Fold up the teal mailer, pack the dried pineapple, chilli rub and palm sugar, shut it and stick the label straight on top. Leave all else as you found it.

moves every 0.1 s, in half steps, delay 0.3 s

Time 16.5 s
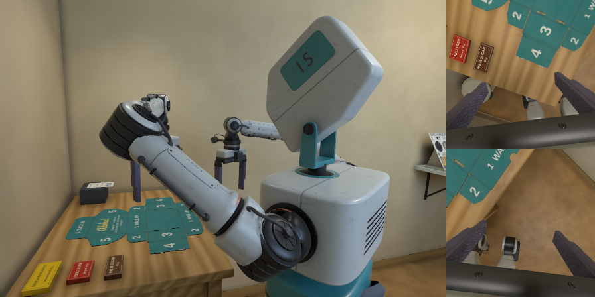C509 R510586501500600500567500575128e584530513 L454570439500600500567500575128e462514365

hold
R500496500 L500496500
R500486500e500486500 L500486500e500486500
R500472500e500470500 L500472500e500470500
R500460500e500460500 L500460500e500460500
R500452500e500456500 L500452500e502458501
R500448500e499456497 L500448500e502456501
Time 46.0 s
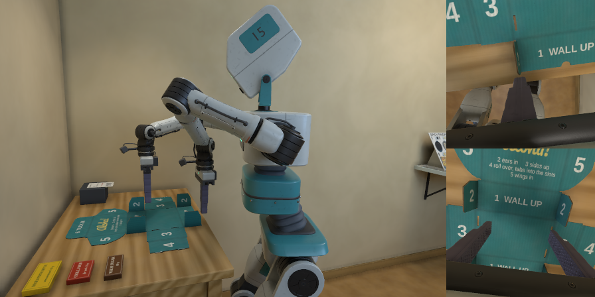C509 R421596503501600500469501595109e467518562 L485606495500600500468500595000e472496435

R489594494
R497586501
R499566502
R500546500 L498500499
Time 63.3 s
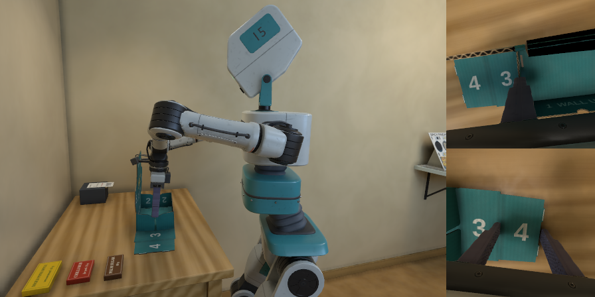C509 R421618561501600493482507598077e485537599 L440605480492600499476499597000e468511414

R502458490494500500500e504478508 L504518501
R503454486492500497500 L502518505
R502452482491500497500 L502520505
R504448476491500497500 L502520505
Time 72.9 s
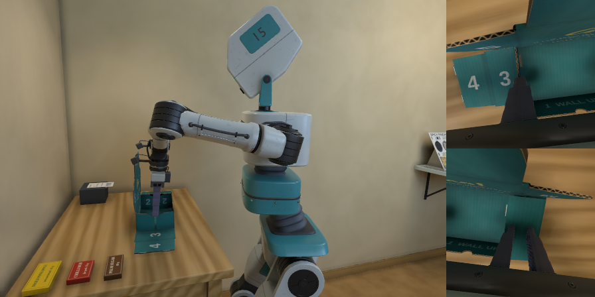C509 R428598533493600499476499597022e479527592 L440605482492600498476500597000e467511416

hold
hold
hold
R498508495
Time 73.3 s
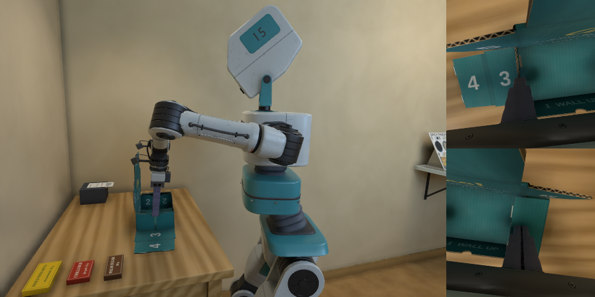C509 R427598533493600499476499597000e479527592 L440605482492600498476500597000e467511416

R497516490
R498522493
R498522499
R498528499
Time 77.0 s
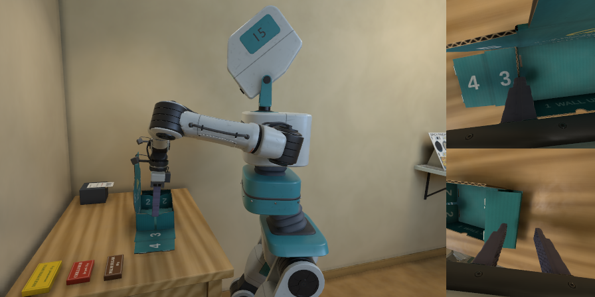C509 R424595548510590457480544588052e488533602 L440605482492600499476500597000e467512416

R504534478e503532492
R504512478
R503500474504500501500
R506498472508500501500
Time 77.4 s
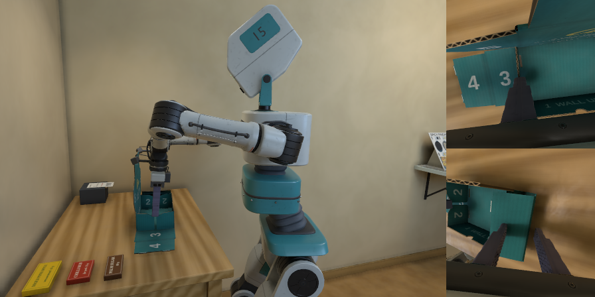C509 R426604542512586451479551584052e489545600 L440605482492600499476500597000e467511416

R504496472518500504500
R503494474525502507500
R505496474528500506500
R504498476530500507500
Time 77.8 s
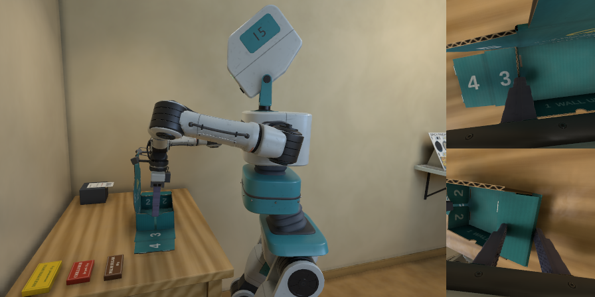C509 R427603536510590457478545587052e487544599 L440605482492600499476500597000e467511416

R504504476531500507500
R504508476530500507500
R503514480526500505500
R502522488523500506500
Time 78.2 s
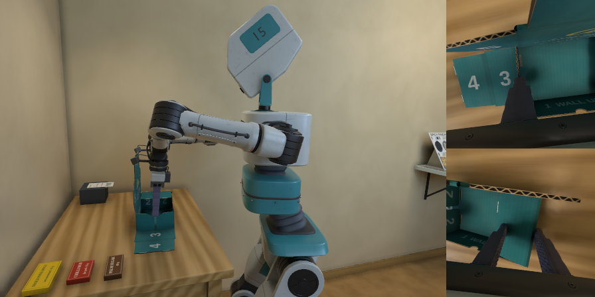C509 R429603531505597478477523595052e482541594 L440605482492600499476500597000e467511416

R500534494518500504500
R498542499512500502500
R499546504508498501500
R498544510504500499500
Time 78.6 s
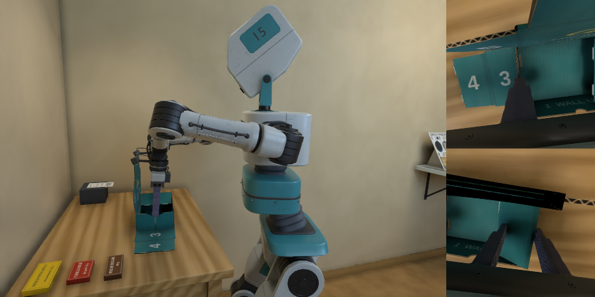C509 R429606528500600496477504597052e478540588 L440605482492600499476500597000e467511416

R495532513
R495522515500500500500
R496510511
R498504506
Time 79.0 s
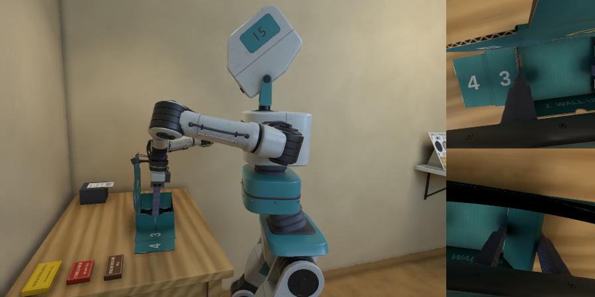C509 R429615529500600500476500597052e478543586 L440605482492600499476500597000e467511416

hold
hold
R495500507500500500460
R494500511500500500460
R495502509500500500460
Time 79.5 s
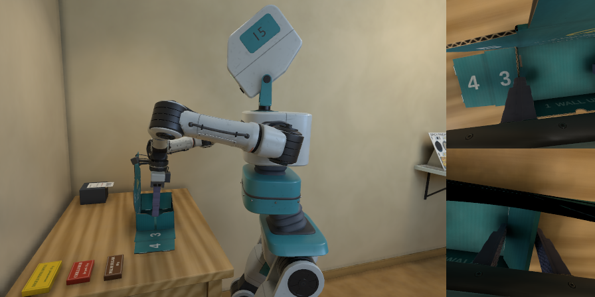C509 R429616531499600500476500597052e478544587 L440605482492600499476500597000e467511416

hold
hold
R498502499501500498469
hold
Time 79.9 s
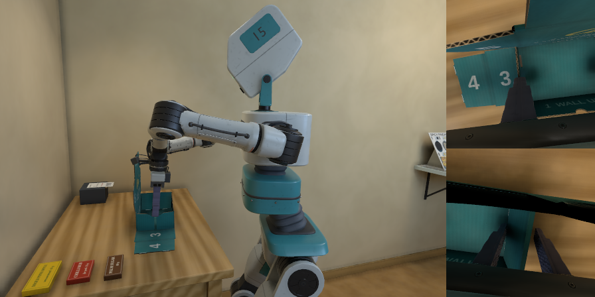C509 R428616532499600500476500597042e479543588 L440605482492600499476500597000e467511416

hold
hold
hold
hold
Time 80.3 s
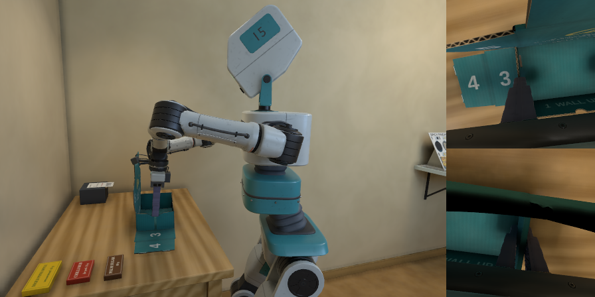C509 R428616533500600501477499597010e479543588 L440605482492600499476500597000e467511416

R499510497
R498518499
R498524499
R498530499
R498536499
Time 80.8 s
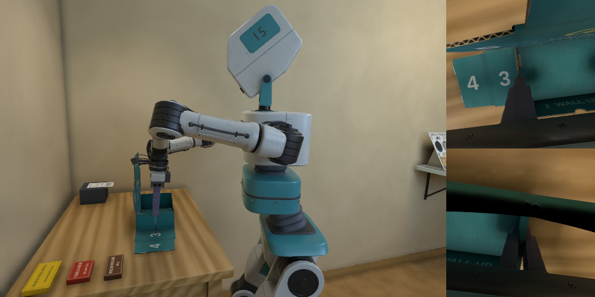C509 R428616533500600500476500597008e479544588 L440605482492600499476499597000e467511416

R498538499
R498540499
hold
hold
R498522499
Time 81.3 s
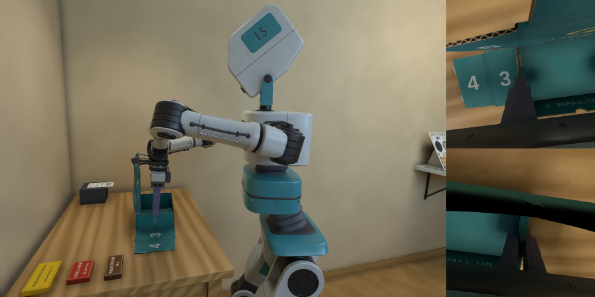C509 R428616533500600500476500597008e479544588 L440605481492600499476499597000e467512416

R498508499
R498504499
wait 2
R498504499500500500504
hold
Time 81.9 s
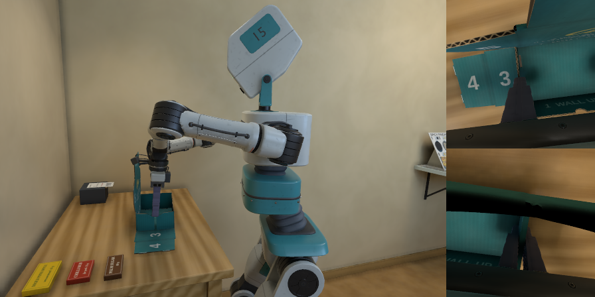C509 R428616533500600500476500597008e479544588 L440605481492600499476500597000e467511416

R498508499
R498516499
R498522499
R498530499
R500536500
R500540500
R500540500
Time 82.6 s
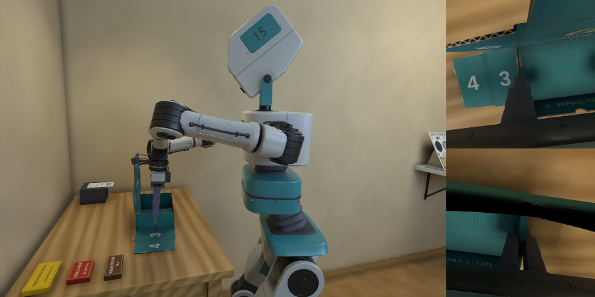C509 R428616533500600500476500597009e479544588 L440605481492600499476499597000e467511416

hold
hold
hold
R502524501501500498513
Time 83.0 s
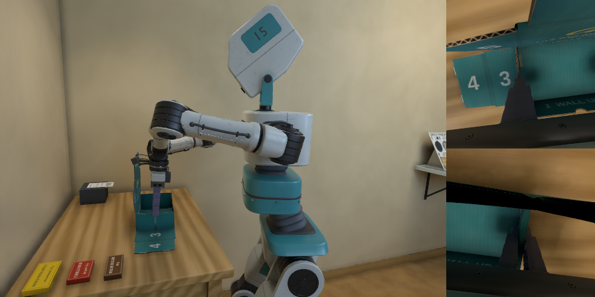C509 R428617533498600500476500597009e479544588 L440605481492600499476499597000e467512416

R500512500
R500506500
R498502499
R498492499
R498490499
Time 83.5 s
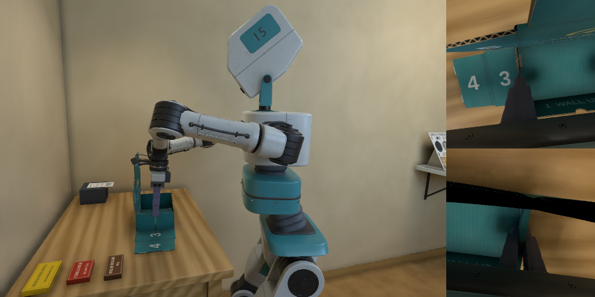C509 R428618533499600500476500597022e479544588 L440605481493600499476500597000e467511416

hold
hold
hold
R499502502501500498485
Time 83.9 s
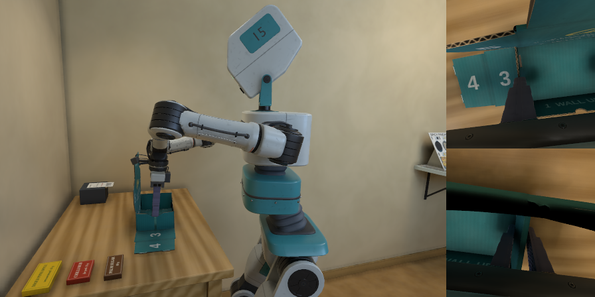C509 R428616533499600500476500597022e479543588 L440605481493600499476500597000e467511416

hold
hold
hold
hold
R498502499
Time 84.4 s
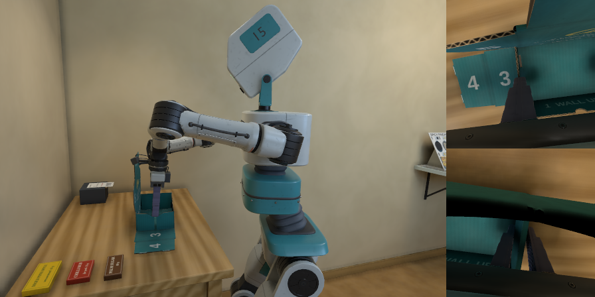C509 R428616533500600500476500597016e479543588 L440605482493600499476500597000e467511416

L503500503499500504500
L504462512498502512500
L504440529499508521500
L504452542501514526500
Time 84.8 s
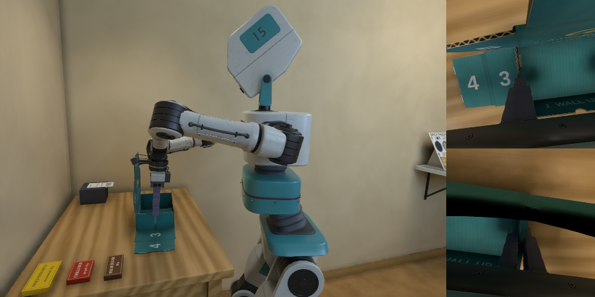C509 R428616533500600500476500597009e479543588 L440604482491600498476500597000e467511416

L505480551504518529500
L504492555506520530500e505476534
L504496555506522530500e505478538
L505496555504522529500
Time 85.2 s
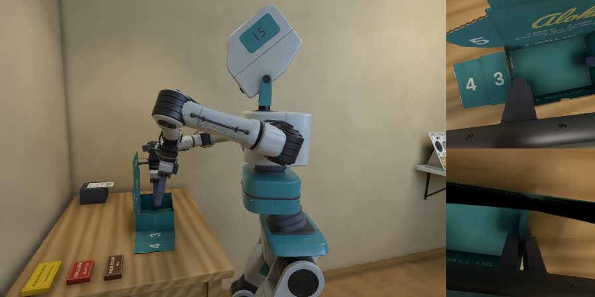C509 R428616533500600500476500597009e479543588 L441595490473596501486495599000e469503420

L506498553504520529500
L505498555506520530500
L505498555506522530500
L505498555506522530500
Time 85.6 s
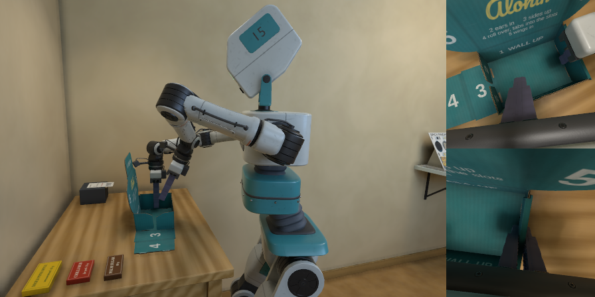C509 R428616533500600500476500597009e479543588 L442594502453588510503491600000e470500429

L505496555506522530500e503508544
L505496555506522530500e506510549
L505496555506522530500e502520541
L504498553506522530500e495542532
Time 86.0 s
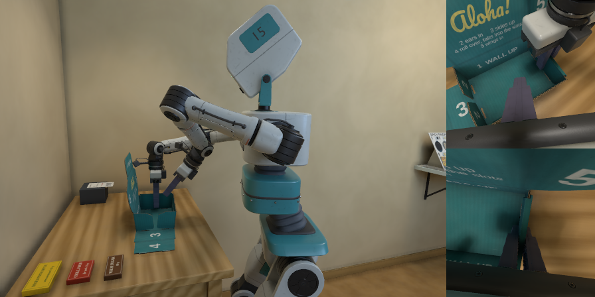C509 R428616533500600500476500597009e479543588 L443594514437575522522489597000e470501438

L498502552505520527500e490554522
L490504552504516523500e490558516
L478512547503510516500e490564509
L467518543502506507500e490568498
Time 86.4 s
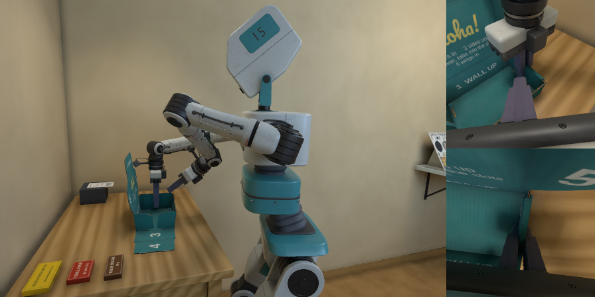C509 R428616533500600500476500597009e479543588 L444593526427559536539492592000e470509446

R500504500 L469522531e492564493
R500510500 L484522513502500501500e496544494
R500516500 L497520503e498528495
R500520500 L500518500e497518497
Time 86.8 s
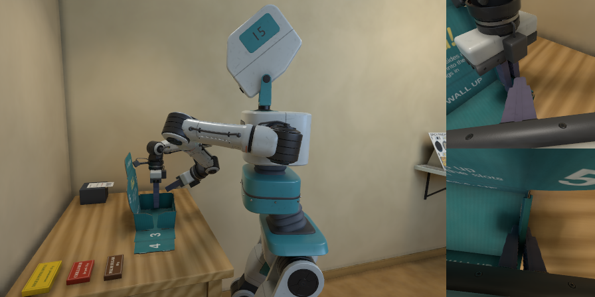C509 R428616533500600500476500597009e479543588 L438597535425553540544494590000e468522446

R500524500 L499522497e499516496
R500528500 L499526497e498522493
L501528498e499522496
R500528500 Le500512500
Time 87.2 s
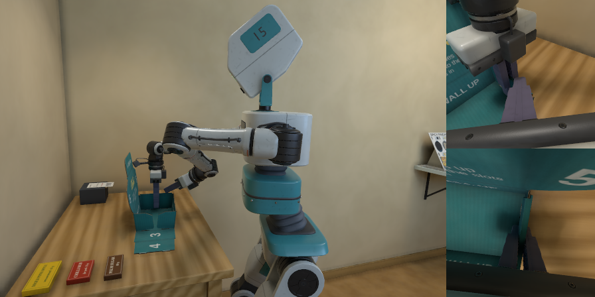C509 R427616533500600500476500597009e479543588 L438598535424551541544493589000e468527446

hold
R502526501501500498500
hold
hold
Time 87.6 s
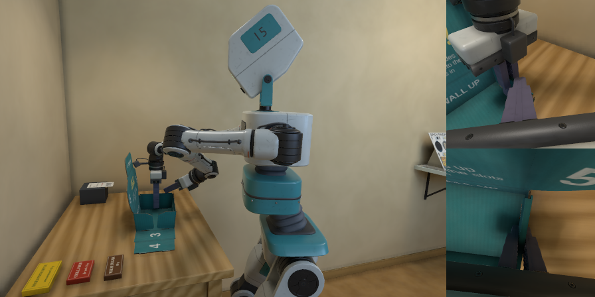C509 R427617533499600500476500597009e479544588 L438598535423549541544493590000e467529445

hold
hold
hold
hold
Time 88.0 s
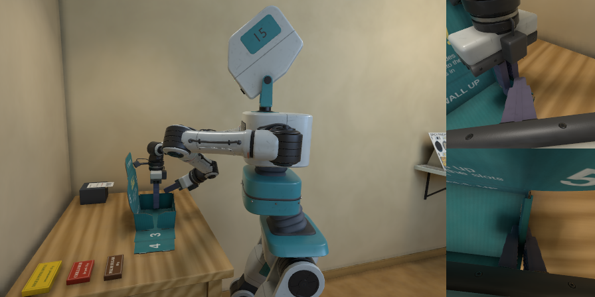C509 R427617533499600500476499597009e479544588 L438598535423549541544493590000e467529445

hold
R502522501 L502528501
L502530501
L502530501
L502528501
L502518501
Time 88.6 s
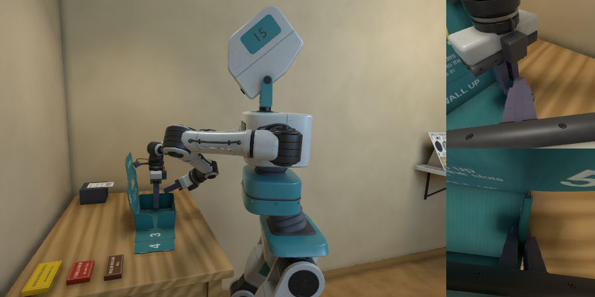C509 R427617533499600500476499597009e479544588 L438598535423549541544493590000e467529445

R502520501 L506506496
R502512501 L519486471495498490500
R502506501 L533468446496494488500
R502504501 L526470439496488482500e494462459
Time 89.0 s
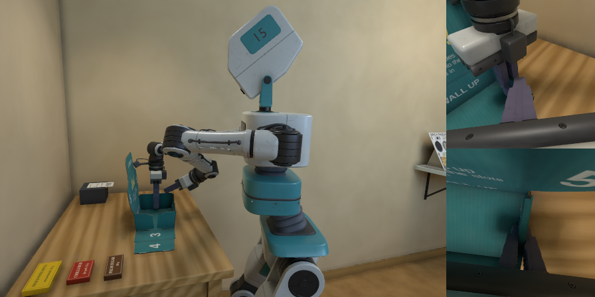C509 R427617533499600500476500597009e479544588 L439598535424551541544493590000e467528445

L509486446494482475500e496470469
L497496450494476470500e496478469
L493500449495476468500e498486470
L491500450495476468500
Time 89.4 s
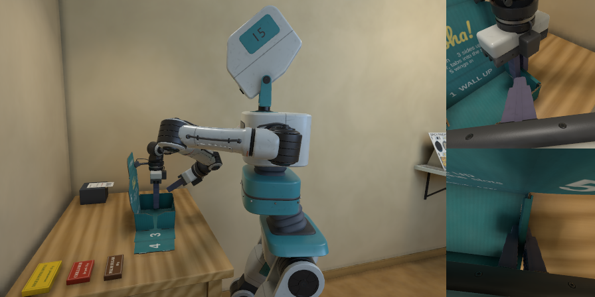C509 R427617533499600500476500597009e479544588 L443593523429562533535491593000e466522437

L491500450495476468500
L493500450495478468500
L492500452495478468500
L492502452492478469500
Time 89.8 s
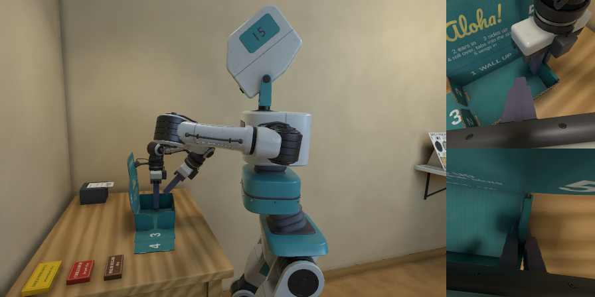C509 R427617533499600500476500597009e479544588 L442593512441579518515489598000e466519429

L493502450492476469500
L493502450495476468500e501496479
L491502450495478468500
L490500452494478470500
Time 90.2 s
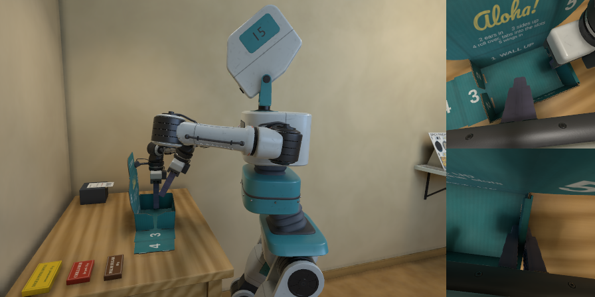C509 R427617533499600500476500597009e479544588 L440593502459591506496492600000e466519424

L493500455493478472500
L495500473496486482500
hold
hold
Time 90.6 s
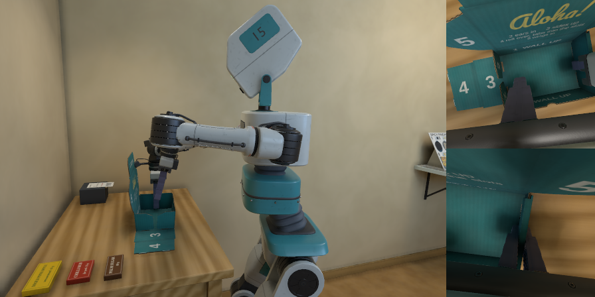C509 R427617533499600500476500597009e479544588 L438592491481598497478499598000e466519420

L500502500
R502504501501500498513
R502502501
R502500501
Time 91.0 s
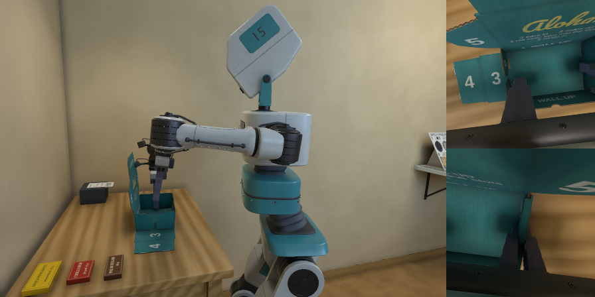C509 R427617533499600500476500597009e479544588 L438592490484599496476500597000e466520420

R500496500
R500486500
R500460500
R500440500
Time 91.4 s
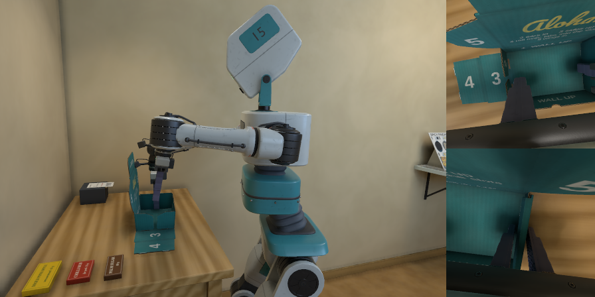C509 R428617533499600500476500597022e479544588 L438593490484599496476500597000e466520420

R500456500
hold
R500500500
hold
